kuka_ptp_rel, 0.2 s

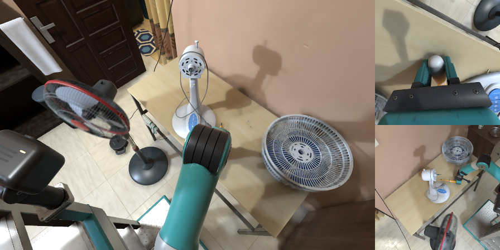R joints -25 46 110 0 21 -8, 633 89 765, 4 3 -100, -55 83 0, 30. Torso joints 604. Camera 359 -86 1589, 31 41 -86, 74 -67 -6

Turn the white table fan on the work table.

PTP_REL {A1 0.14, A2 0.28, A3 1.45, A4 -0.01, A5 -1.77, A6 -0.12}
GRIP(0.3)
